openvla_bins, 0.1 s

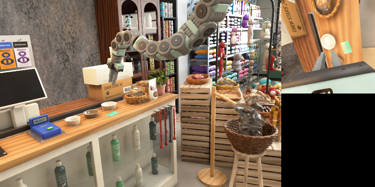R -187 -80 1379, -24 84 49, 69 51 -52, 22. Base. Camera 607, -6 -97 -24

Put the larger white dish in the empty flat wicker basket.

129 133 129 128 128 128 52 128 128 128
